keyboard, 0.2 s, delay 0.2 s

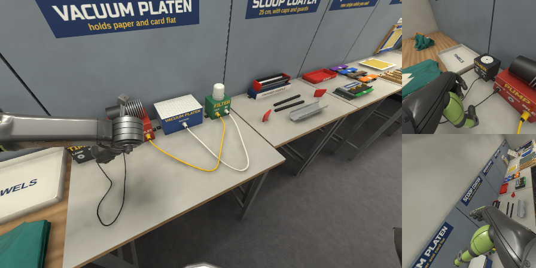R 146 -27 416, -66 19 73, 74 3 67, 96, tips 15 -12 123, 21 106 124, 4 106 125, -13 107 122, -28 104 102. L -289 418 363, -8 86 50, 98 -1 18, 25, tips 17 -19 106, 16 -75 108, 7 -43 74, -10 -40 66, -21 -39 60. Base. Camera 1403, 0 69 72, 100 0 0

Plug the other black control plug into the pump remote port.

esc
